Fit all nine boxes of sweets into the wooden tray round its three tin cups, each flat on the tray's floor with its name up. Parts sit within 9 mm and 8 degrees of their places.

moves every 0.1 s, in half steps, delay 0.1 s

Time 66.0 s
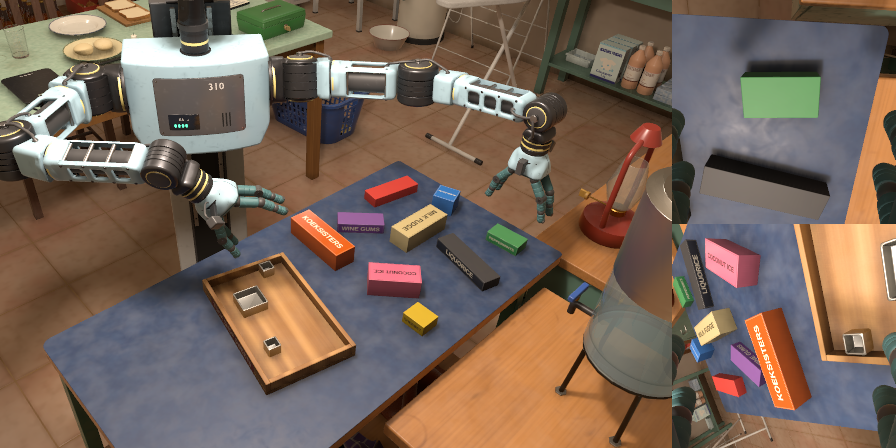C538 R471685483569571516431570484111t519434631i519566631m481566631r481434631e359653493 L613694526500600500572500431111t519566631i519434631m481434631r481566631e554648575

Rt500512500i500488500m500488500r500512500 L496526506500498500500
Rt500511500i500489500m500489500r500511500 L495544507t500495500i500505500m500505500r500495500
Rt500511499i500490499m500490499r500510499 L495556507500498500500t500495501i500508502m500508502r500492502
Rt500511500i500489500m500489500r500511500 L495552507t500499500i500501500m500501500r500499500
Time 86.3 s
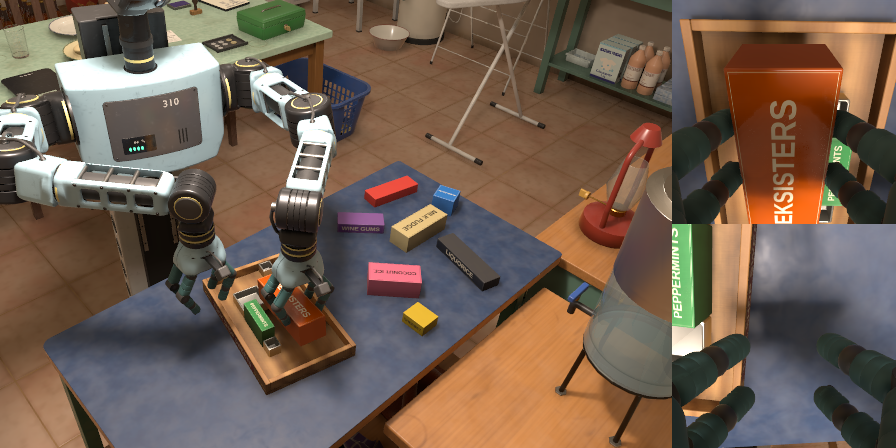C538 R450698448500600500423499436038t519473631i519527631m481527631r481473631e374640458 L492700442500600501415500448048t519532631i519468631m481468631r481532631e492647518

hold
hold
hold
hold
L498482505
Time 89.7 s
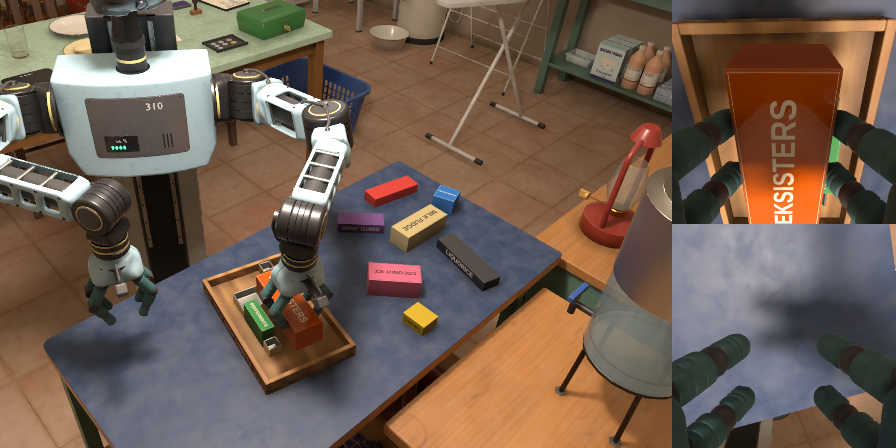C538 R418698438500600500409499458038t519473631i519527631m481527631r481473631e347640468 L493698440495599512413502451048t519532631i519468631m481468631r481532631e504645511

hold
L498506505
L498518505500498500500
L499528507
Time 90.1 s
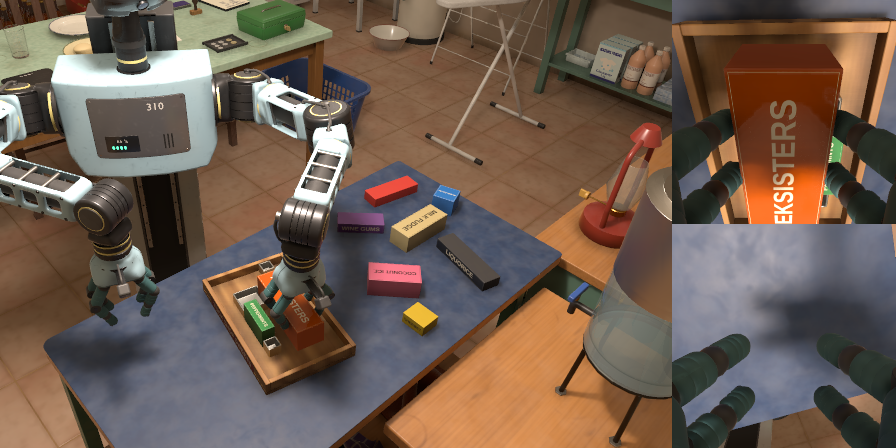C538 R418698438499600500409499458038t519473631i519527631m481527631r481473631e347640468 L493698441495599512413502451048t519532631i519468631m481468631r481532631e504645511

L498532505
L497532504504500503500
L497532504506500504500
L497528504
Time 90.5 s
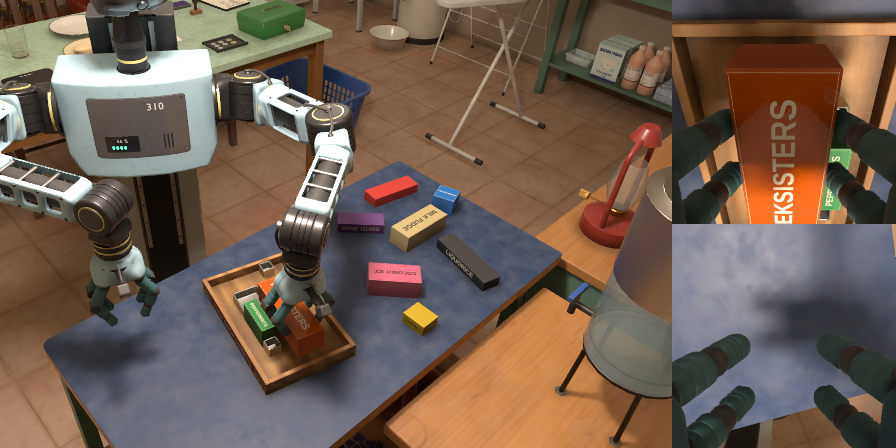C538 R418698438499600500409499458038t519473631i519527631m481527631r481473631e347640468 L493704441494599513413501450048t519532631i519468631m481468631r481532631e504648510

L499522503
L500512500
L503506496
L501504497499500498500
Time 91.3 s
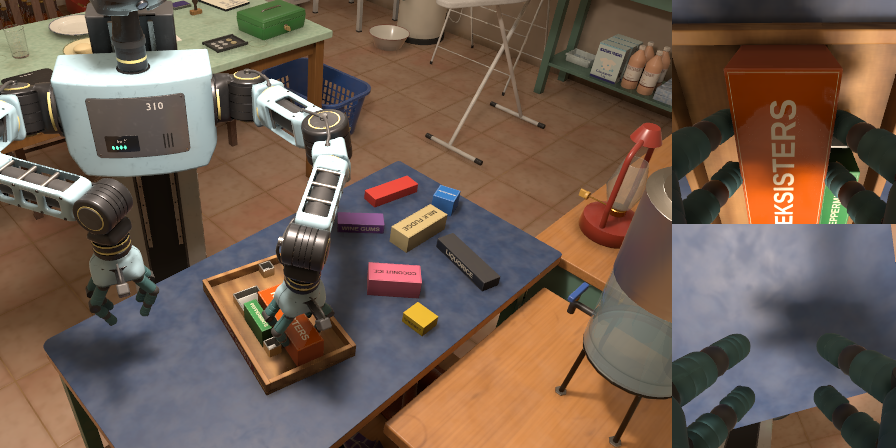C538 R418698438499600500409499458038t519473631i519527631m481527631r481473631e347640468 L493710440494599513414502450048t519532631i519468631m481468631r481532631e504650510

L497520504
hold
L499506503
hold
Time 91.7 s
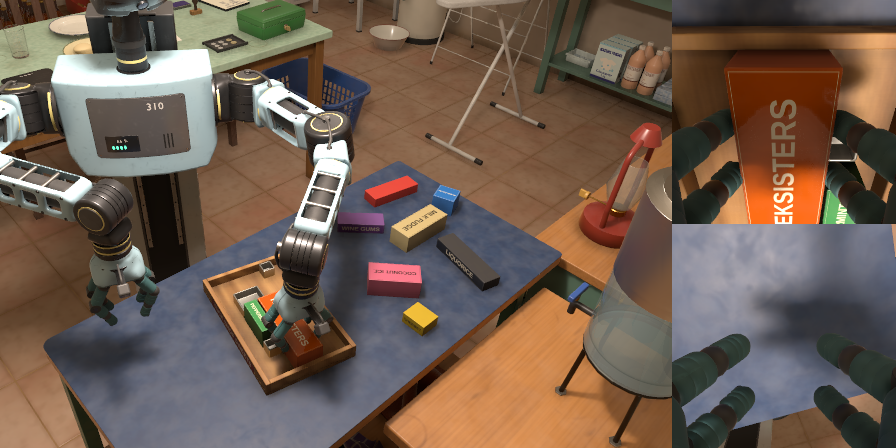C538 R418698438499600500409499458038t519473631i519527631m481527631r481473631e347640468 L493713440494599512414501450048t519532631i519468631m481468631r481532631e505651510

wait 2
Rt500497500i500503500m500503500r500497500 L496498502499500498500t500494499i500510498m500510498r500490498
Lt500500501i500499500m500501500r500501500
L496496502t500502500i500498500m500498500r500502500
L498492501t500504500i500496500m500496500r500504500
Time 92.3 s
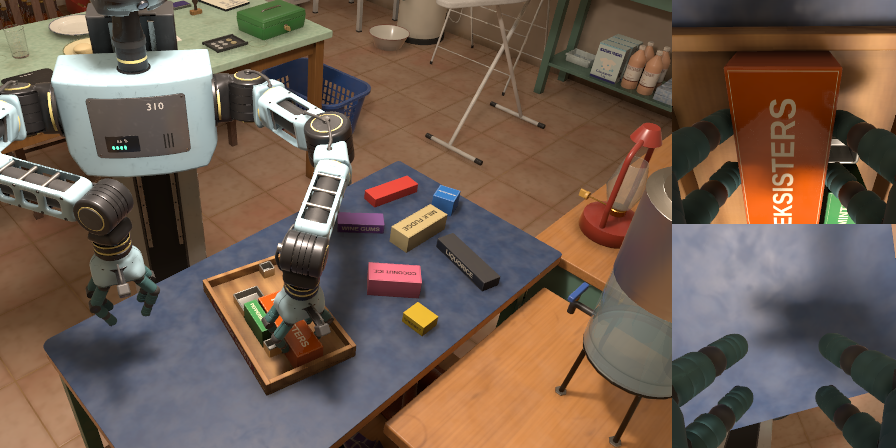C538 R418698438499600500409499458042t519470631i519529631m481529631r481471631e347640468 L493713440495599512413501450051t519533631i519466631m481466631r481533631e504651510

L499476503t500510500i500491500m500491500r500510500
L502460504500498500500t500513500i500487500m500487500r500513500
L513450509501490497500t500509500i500491500m500491500r500510500
L534448514500478496500r500505500
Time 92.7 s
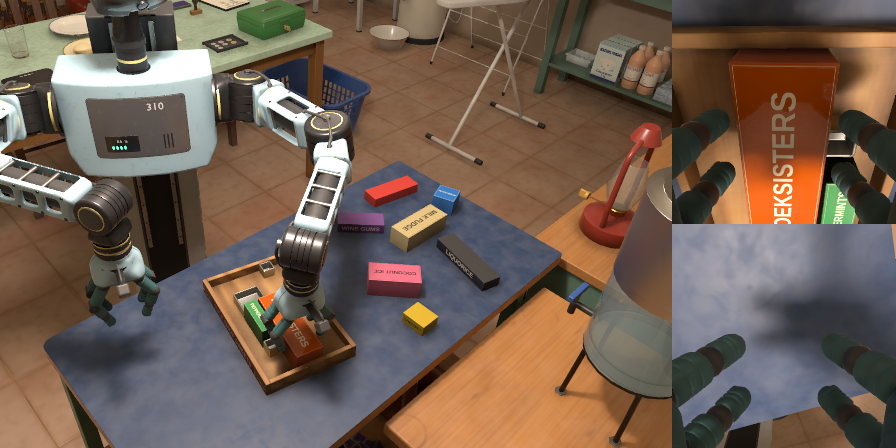C538 R418698438499600500409499458043t519470631i519530631m481530631r481471631e347640468 L493709440495599512414501449072t519544631i519456631m481456631r481543631e505649511

L561460523499458494500i500499500
L583474532498438492500
L597488537497420490500
L602496538498408487500
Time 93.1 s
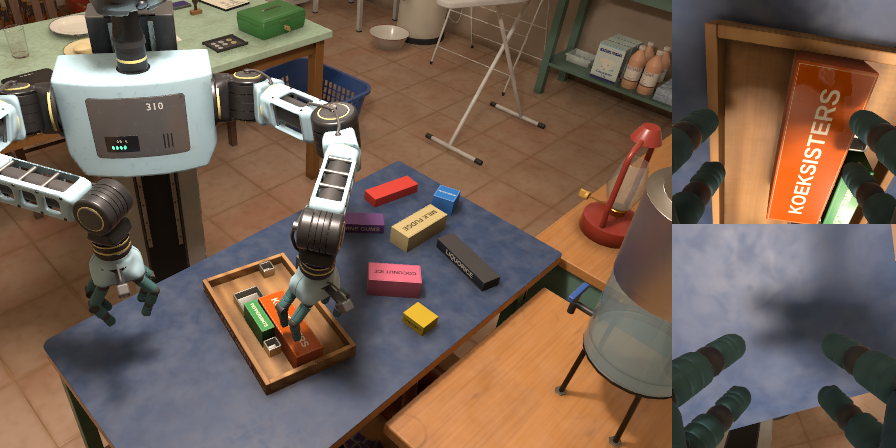C538 R418698438499600500409499458043t519470631i519530631m481530631r481471631e347640468 L504703444495599510429504429076t519546631i519454631m481454631r481546631e510647517

L602500538498402487500
L599502537496400488500
L597502537497400490500
L594502536496400491500e521498532
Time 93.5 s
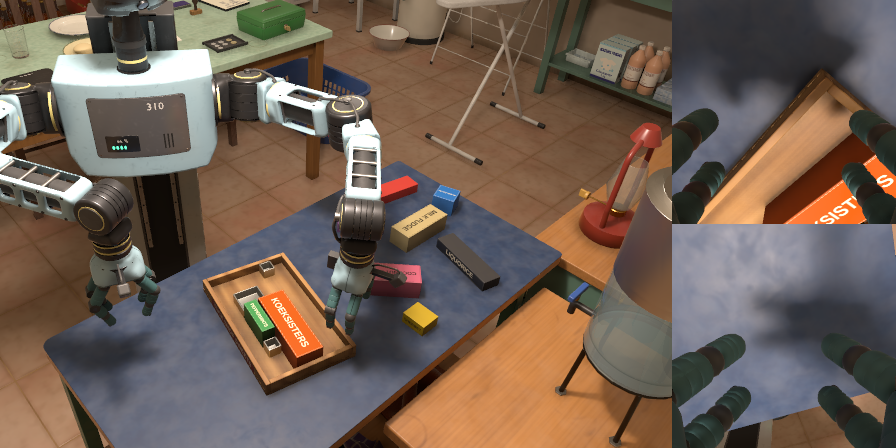C538 R418698438499600500409499458043t519470631i519530631m481530631r481471631e347640468 L521704450497600506478505403076t519546631i519454631m481454631r481546631e516647524

L597502537496400491500e518498527
L601502537496400493500e513500525
L602502538495406494500
L601502537496416496500
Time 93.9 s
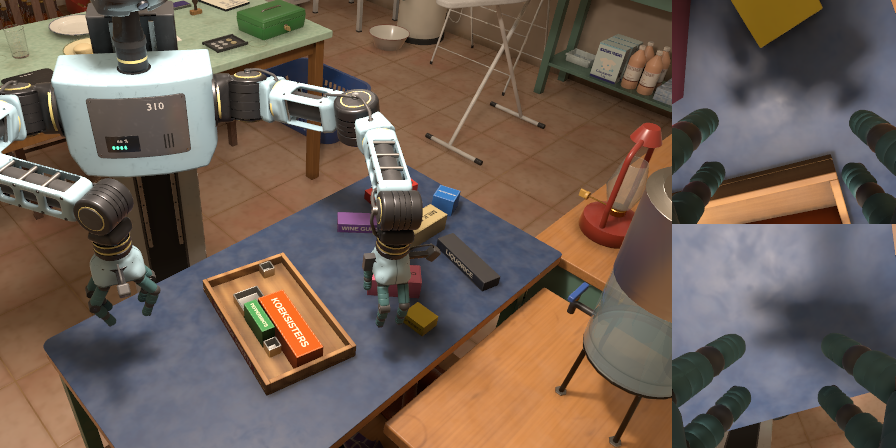C538 R418698438499600500409499458043t519470631i519530631m481530631r481471631e347640468 L538704455498600503535503406076t519546631i519454631m481454631r481546631e519647529

L589502534496434496500
L570500528496452497500
L543500519498472496500
hold
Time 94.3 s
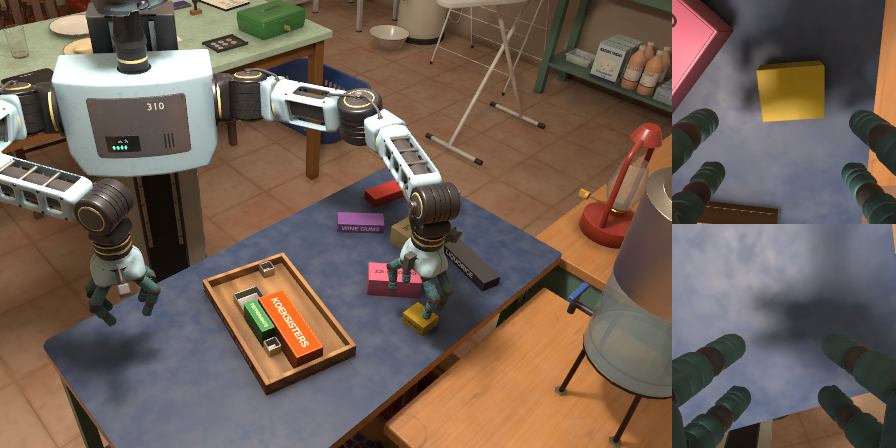C538 R418698438499600500409499458043t519470631i519530631m481530631r481471631e347640468 L552705460499600500567500426076t519546631i519454631m481454631r481546631e520648531

hold
hold
hold
L498518501
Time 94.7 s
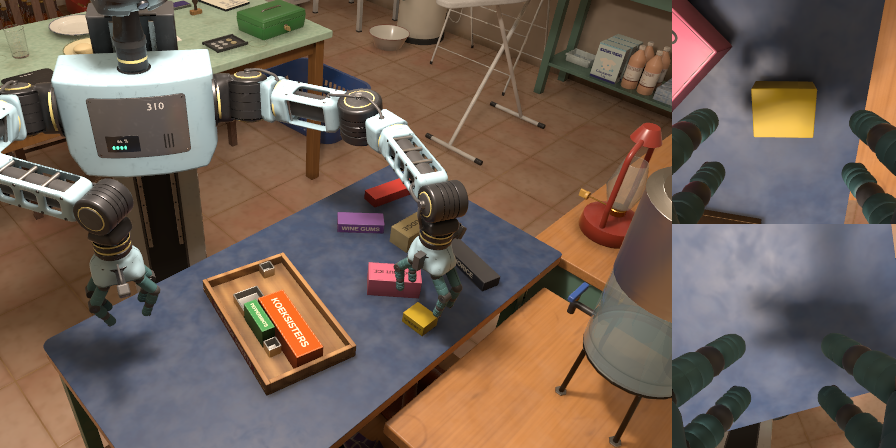C538 R418698438499600500409499458043t519470631i519530631m481530631r481471631e347640468 L554705461500600500569500428076t519546631i519454631m481454631r481546631e520648531

L498540501
L498566501
L499578503
L499572503
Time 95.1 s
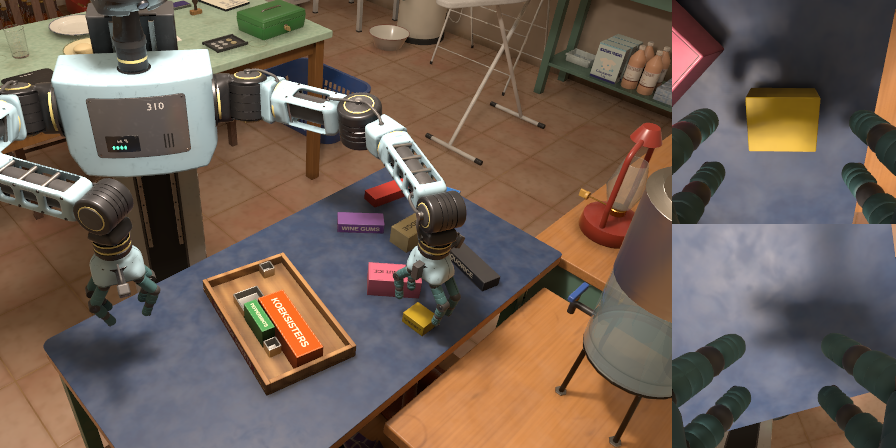C538 R418698438499600500409499458043t519470631i519530631m481530631r481471631e347640468 L554714461500600500569500428076t519546631i519454631m481454631r481546631e520652530

L497556504
L496534502500500500500
hold
hold
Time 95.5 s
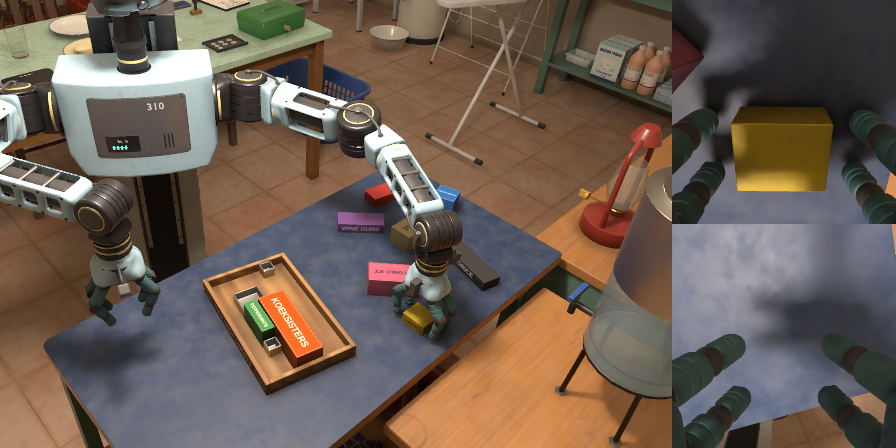C538 R418698438499600500409499458043t519470631i519530631m481530631r481471631e347640468 L554722461500600500569500428076t519546631i519454631m481454631r481546631e520655529

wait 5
L497496504
hold
hold
hold
Lt500488500i500511500m500512500r500488500
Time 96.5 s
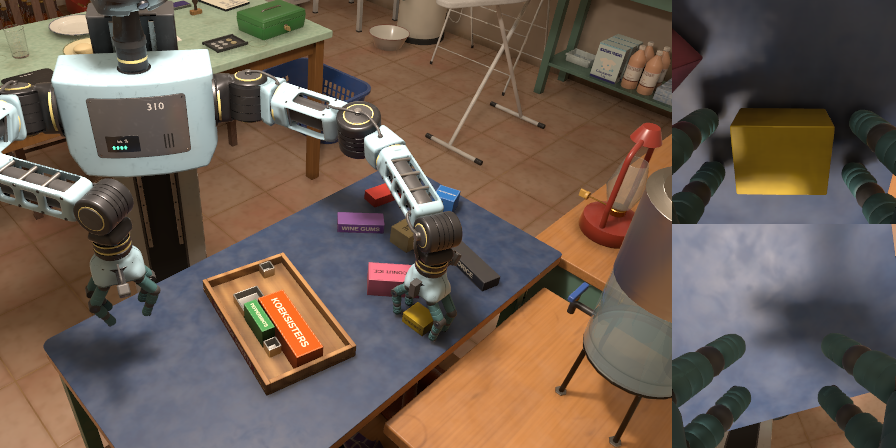C538 R418698438499600500409499458043t519470631i519530631m481530631r481471631e347640468 L554722461500600500569500428076t519546631i519454631m481454631r481546631e520655529

hold
Lt500488500i500511500m500512500r500488500
Lt500495500i500505500m500505500r500495500
Lt500496500i500505500m500505500r500495500
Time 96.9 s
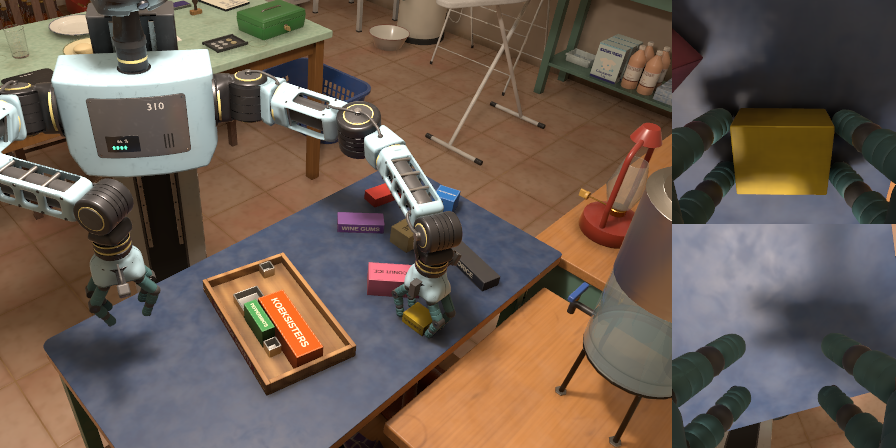C538 R418698438499600500409499458043t519470631i519530631m481530631r481471631e347640468 L554722461500600500569500428053t519533631i519464631m481465631r481534631e520655529

Lt500499500i500502500m500502500r500498500
Lt500494499i500509499m500510499r500491499
L496498502t500489498i500517497m500517497r500483497
Lt500486497i500521495m500522495r500479495
hold
R503496505502502495500 L496488502
R513490513504504485500 L496472502m500520495
R529482526508508471500 L495446503
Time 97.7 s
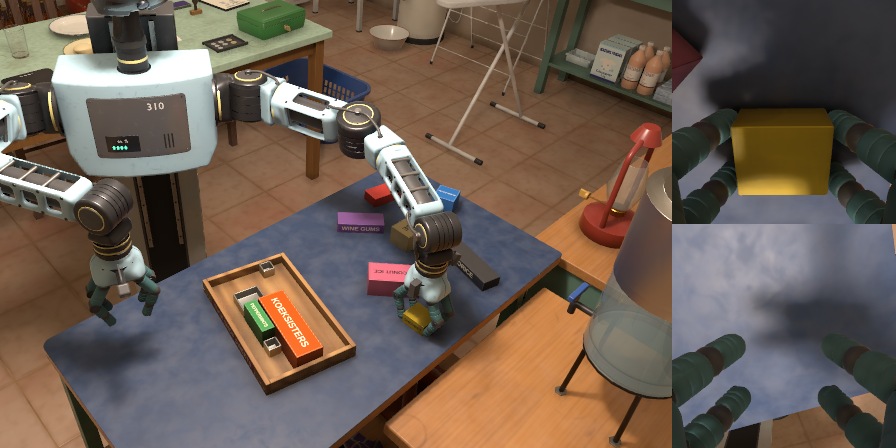C538 R419698439501600500409501458043t519470631i519530631m481530631r481471631e346640468 L554721461500600500569500428048t519531631i519467631m481467631r481532631e520654529

R544474538512510456500 L491420504499502503500
R559466551516514443500 L470406504498504505500
R571460561521518431500 L436404503497508513500
R577458564524518428500 L403420502496514518500
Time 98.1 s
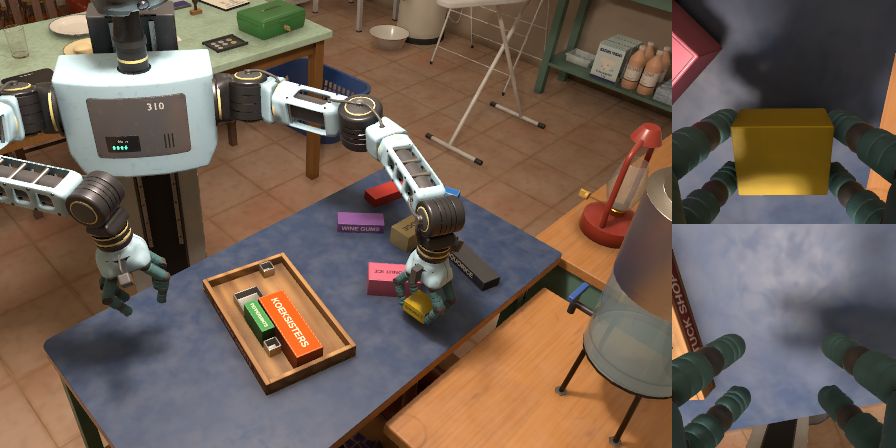C538 R427694445526596506410526465043t519470631i519530631m481530631r481470631e339644467 L552709461498600499568501427048t519531631i519467631m481468631r481532631e521650532

R573458562525516429500 L377442501493518526500
R564464553523514439500 L362464502490520530500e513488534
R550470542521512452500 L356478503490522534500e511500530
R535478529516508465500 L352486503487524536500e510502524
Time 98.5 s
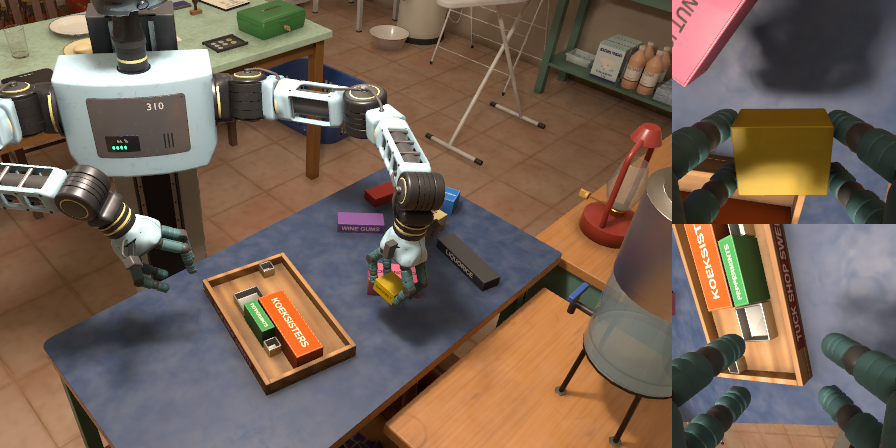C538 R440687455559579514424561478043t519470631i519530631m481530631r481470631e333650467 L532700460485599496560506420048t519531631i519467631m481468631r481532631e524647539

R518488518 L350488504486526538500
L350490504484526539500
L350490504482526540500
L352490503479526539500
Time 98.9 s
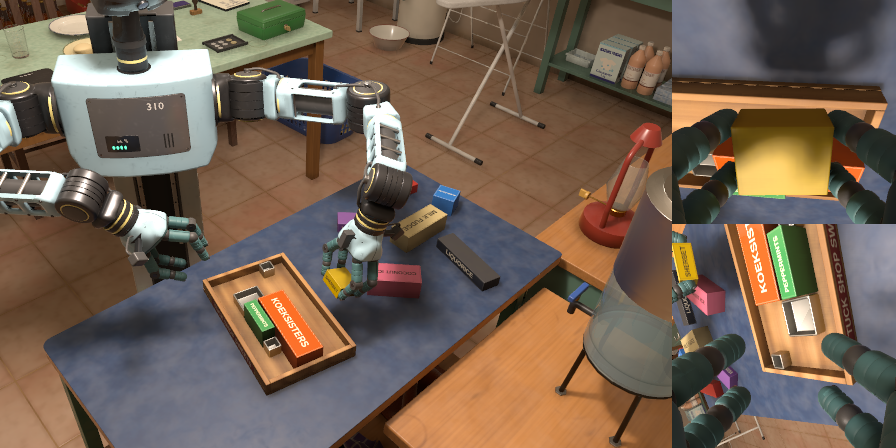C538 R444685457568571516431570484043t519470631i519530631m481530631r481470631e332653467 L507698461465593491546509412048t519531631i519467631m481468631r481532631e525649542

L351488501479524538500
L351488501479522538500
L349490502479520535500
L353490502479518530500
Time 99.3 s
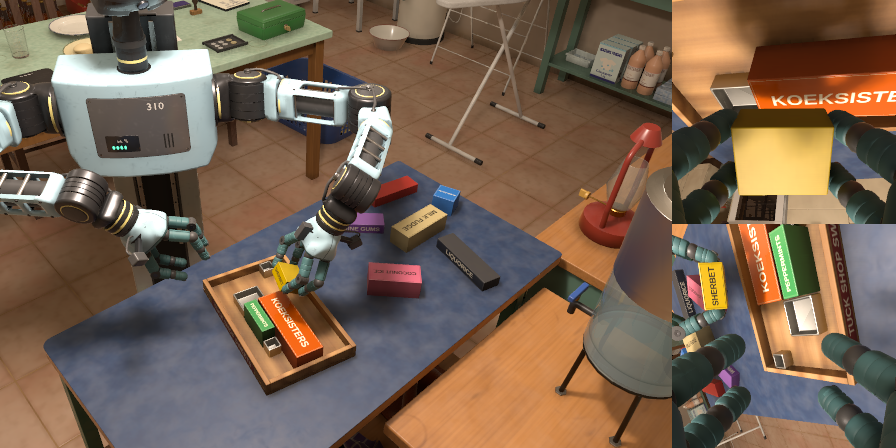C538 R444685458569571516431571484043t519470631i519530631m481530631r481470631e332653467 L483696460446583487532506406048t519531631i519467631m481468631r481532631e525652543

L362490502482514527500e494508479
L383492503486510521500e493504477
L405492503490506516500e493502477
L435496504494504510500e494502483
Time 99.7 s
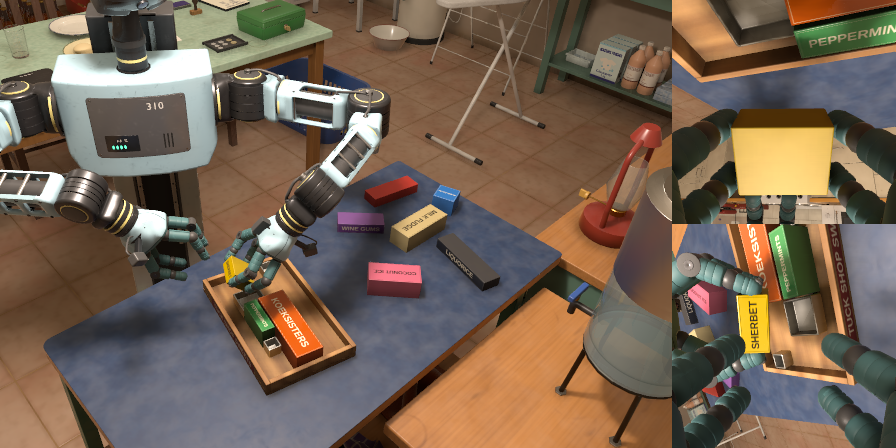C538 R444685457569571516431571484043t519470631i519530631m481530631r481470631e332652467 L461695460434574485524501403048t519531631i519467631m481468631r481532631e525652540

L463498503496502506500e496502487
L483498502e497498495
Le499498498
hold
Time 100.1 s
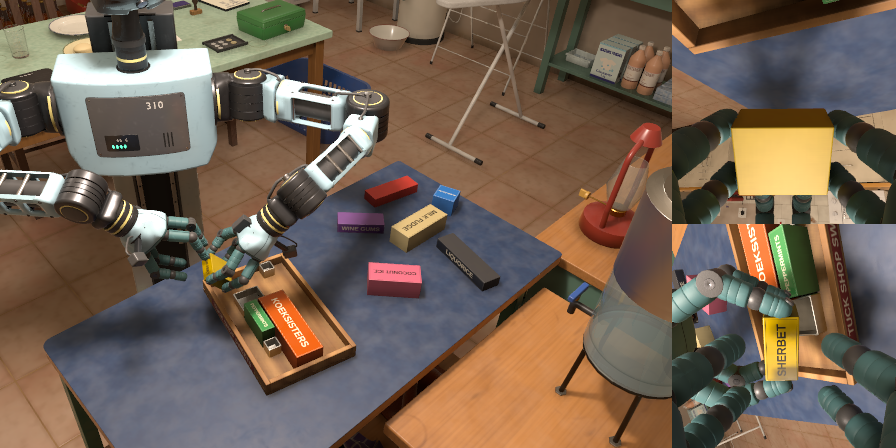C538 R444685457569571516431571484043t519470631i519530631m481530631r481470631e332653467 L455694460431571484523500403048t519531631i519467631m481468631r481532631e524652539

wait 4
L498500501
hold
L498500501
hold
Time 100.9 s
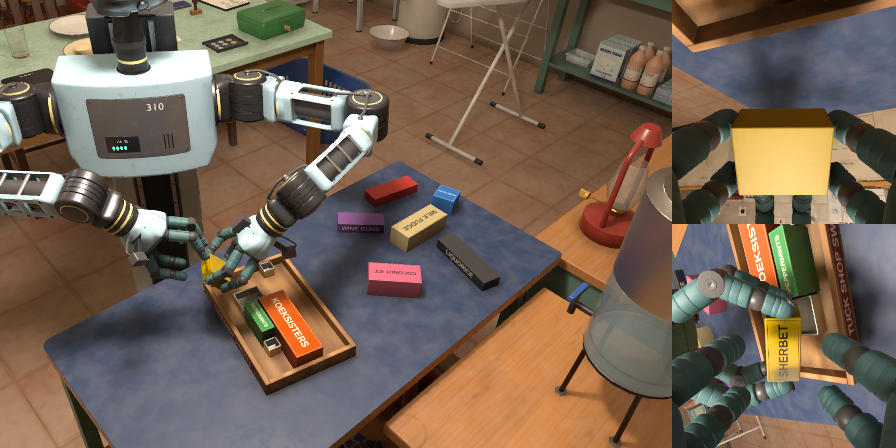C538 R444685457569571516431571484043t519470631i519530631m481530631r481470631e332653467 L455694460431571484523500403048t519531631i519467631m481468631r481532631e524652539

hold
B500500505
B500500518
R499498503 B500500536
B500500550
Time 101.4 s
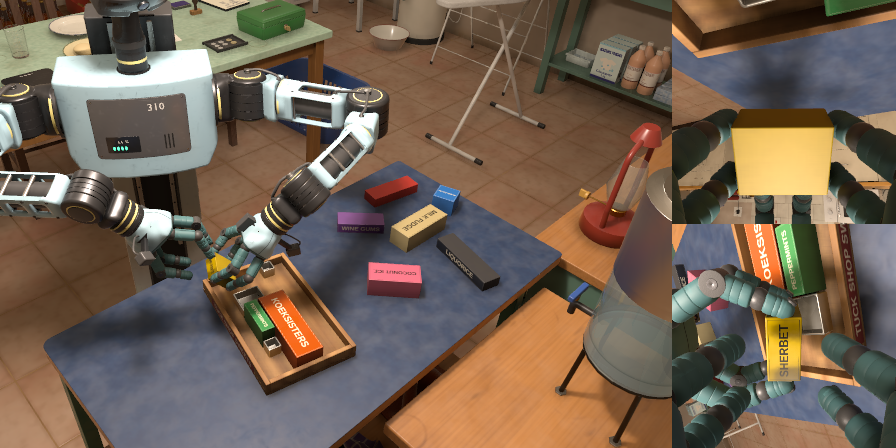C538 R449685460568571520432571480043t519470631i519530631m481530631r481470631e338653464 L461694463432571480528500404048t519531631i519467631m481468631r481532631e525652546

B500501558
B500501559
B500500553
B500500540
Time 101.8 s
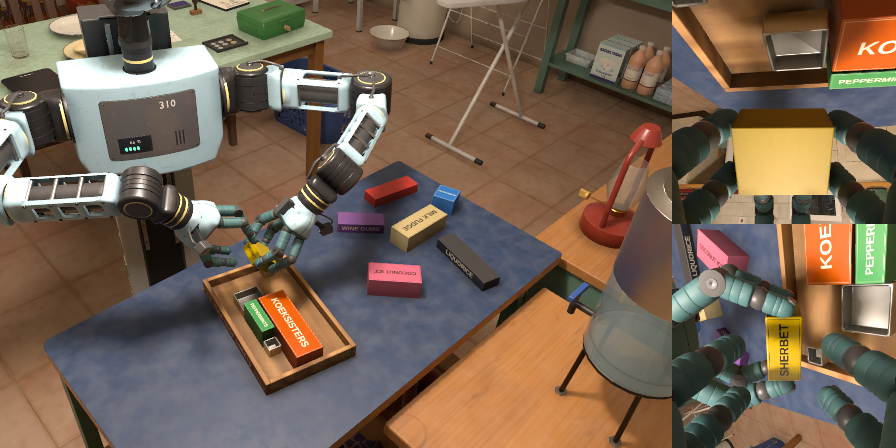C538 R468685471563571531436570469043t519470631i519530631m481530631r481470631e356653455 L478694476437571469544500410048t519531631i519467631m481468631r481532631e527652568

B501500523
hold
L497500499
hold
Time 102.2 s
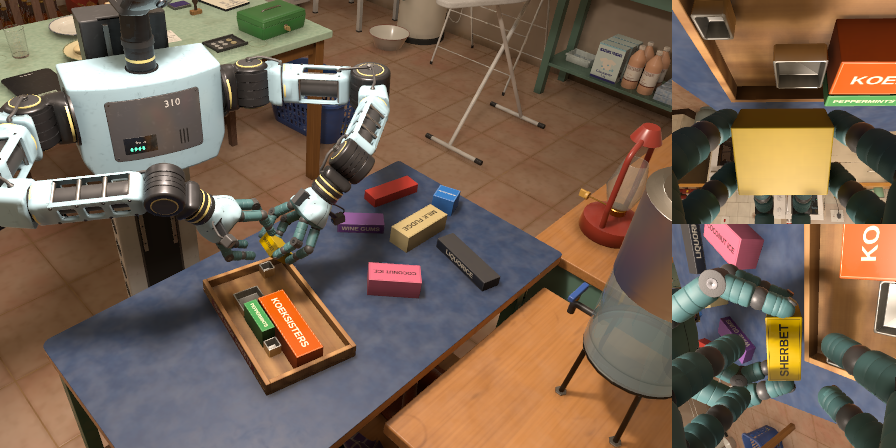C538 R471685473562571534438571466043t519470631i519530631m481530631r481470631e361653453 L481694479438571466548500412048t519531631i519467631m481468631r481532631e527652573

hold
hold
hold
hold
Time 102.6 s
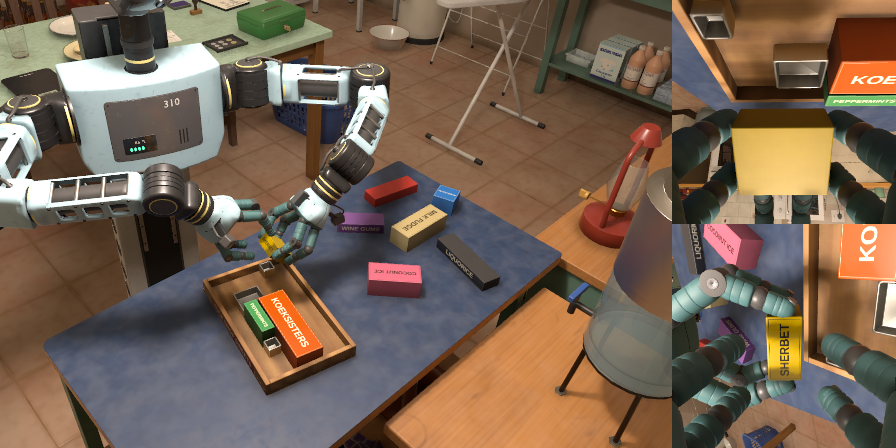C538 R471685474562571534438571466043t519470631i519530631m481530631r481470631e361653453 L482694479438571466548500412048t519531631i519467631m481468631r481532631e527652573

R505508506
R514518511502500499500
R524530517
R530534519
R529530517
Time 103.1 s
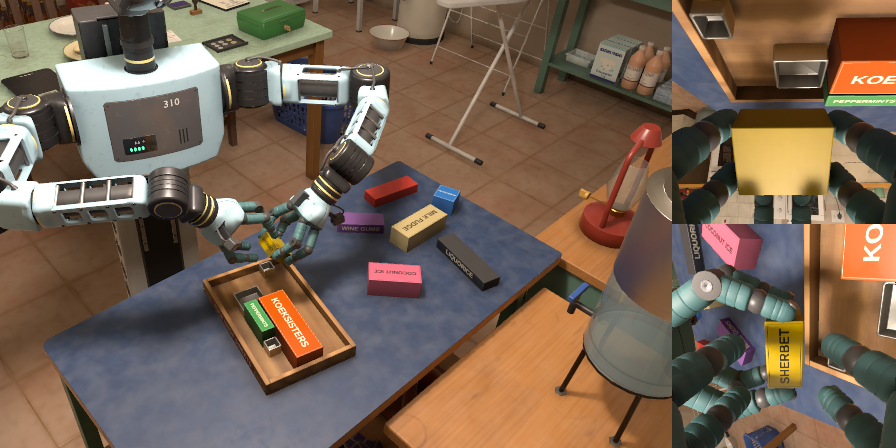C538 R474688475562571535438571467043t519470631i519530631m481530631r481470631e364655453 L481694479438571466548500412048t519531631i519467631m481468631r481532631e527652573

R521524514
R512516510
hold
hold
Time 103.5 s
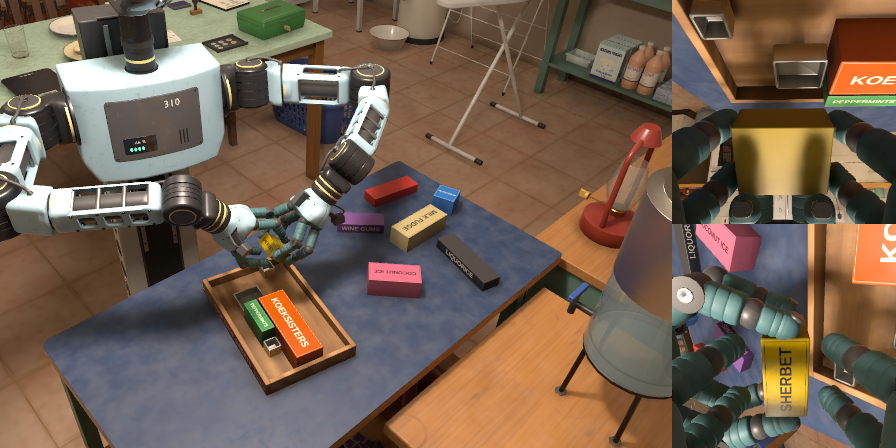C538 R478692477562571535438571467043t519470631i519530631m481530631r481470631e367656454 L482694479438571466548500412048t519531631i519467631m481468631r481532631e527652573

hold
hold
Rt500512500i500488500m500488500r500512500
hold
Rt500511500i500488500m500488500r500512500
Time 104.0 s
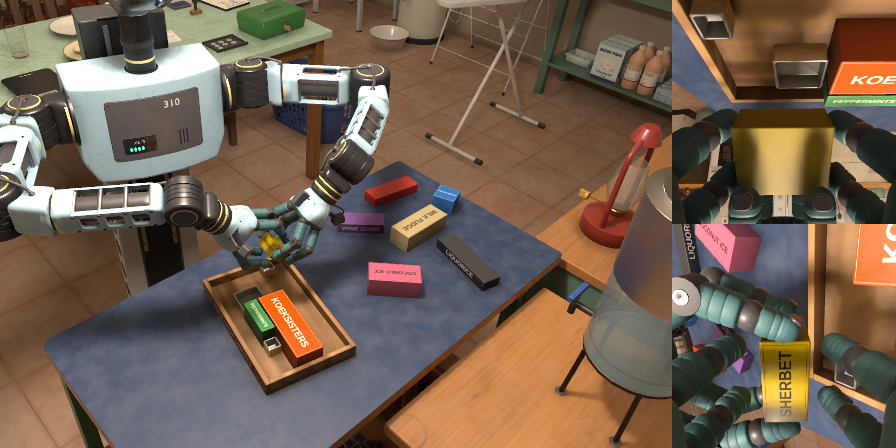C538 R478692477562570535438571467032t519476631i519525631m481525631r481475631e367656454 L482694479438571466548500412048t519531631i519467631m481468631r481532631e527652573

Rt500503499i500495499m500495499r500505499
Rt500506497i500489496m500489496r500510496
Rt500510496i500482493m500482493r500517493
Rt500511496i500482493m500482493r500517493
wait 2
Lt500494499i500510498m500510498r500490498
L499498503t500500501i500499500m500499500r500499500
L499496503t500502500i500498500m500498500r500502500
L502494504t500504500i500496500m500496500r500504500
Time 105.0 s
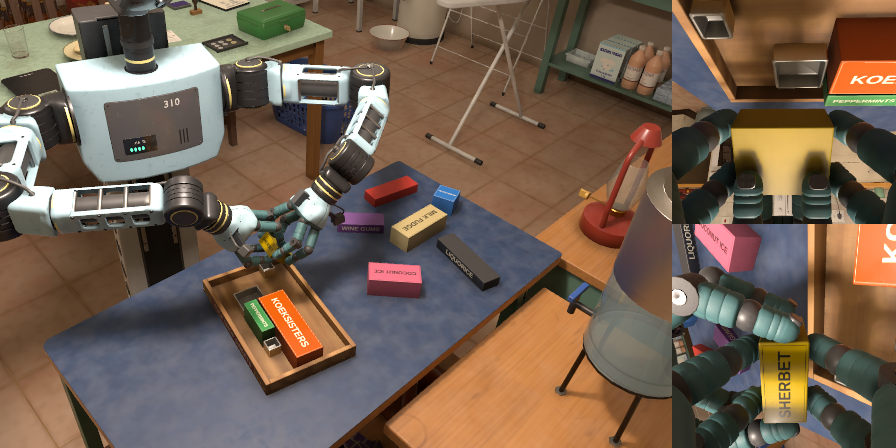C538 R478692477562570535438571467020t519482630i519519631m481519631r481482630e367656454 L482694479438571466548500412051t519532631i519465631m481466631r481533631e527652573

L512482510t500510500i500491500m500491500r500510500
R497500499498500501500 L527470518t500523500i500479500m500479500r500523500
R497504499493498513500 L552462532497504495500t500530500i500472500m500471500r500530500
R499508498484498526500 L575462547496512487500
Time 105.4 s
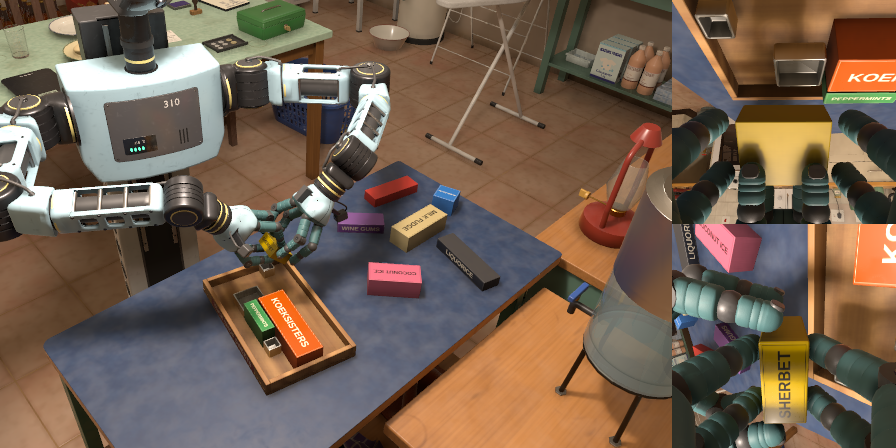C538 R478692477562571534437570466020t519482630i519519631m481519631r481482630e368655454 L485691481438571466548500412081t519549632i519452632m481452632r481548632e527652577

R500514496471498546500 L597478563491524473500t500511499r500513499
R503520492462496562500 L612498576487536462500
R502524490455496572500 L623516584485548452500
R502524490454496574500 L626524587486558445500
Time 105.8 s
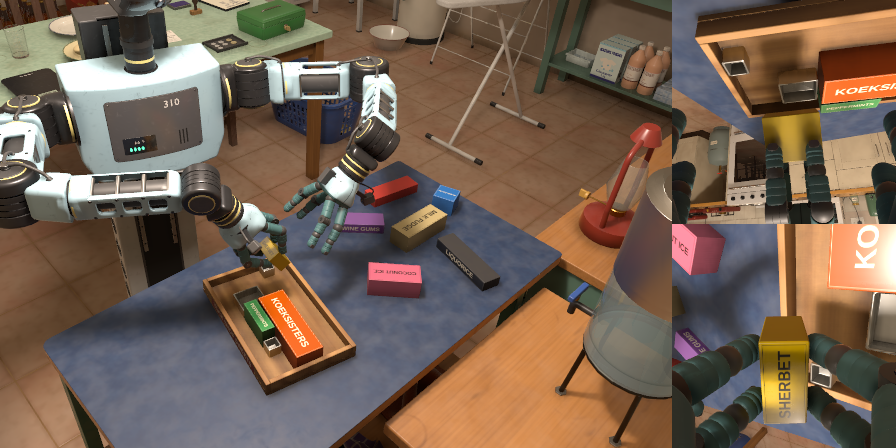C538 R478696476540589523423546456020t519482630i519519631m481519631r481482630e382646459 L501689491445578470534488407111t519566631i519434631m481434631r481566631e527652585

R500522491460498567500 L627526588488566441500
R498516492469498554500 L624526588492572439500
R497508495479498533500 L624528588495576440500
L624528588500578442500
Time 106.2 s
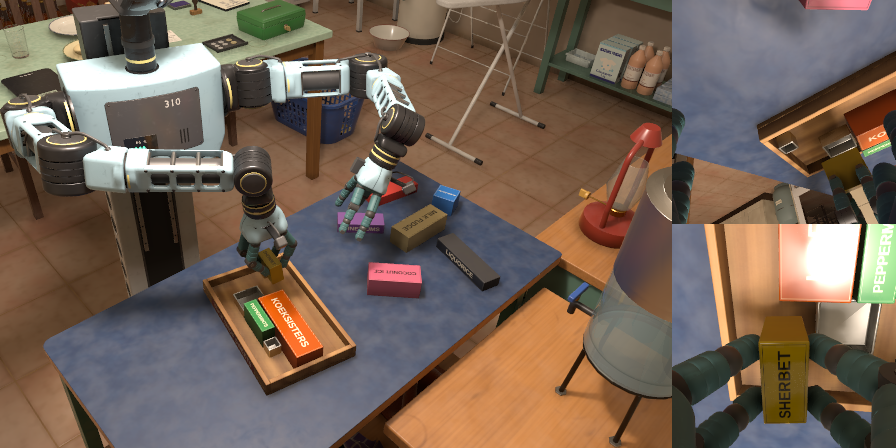C538 R478700474505600504414506449020t519482630i519519631m481519631r481482630e399642471 L523693506464591480492476403111t519566631i519434631m481434631r481566631e526653591

R496500500 L624528588504578445500
L624528588508574449500
L620528583510566457500
L611526579512556465500
